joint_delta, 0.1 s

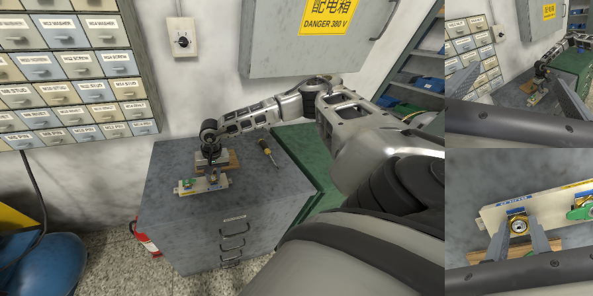R joints 90 52 -113 104 -95 68 -101, 423 -243 49, 0 1 -100, 44 90 1, 29. L joints 38 54 27 117 -55 81 -32, 331 255 512, 39 -92 -7, -87 -33 -37, 110. Torso joints 469. Base. Head -37 40. Camera 108 -51 502, 61 -46 -64, -60 -80 0

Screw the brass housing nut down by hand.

R498499503499499504560472 B500500500
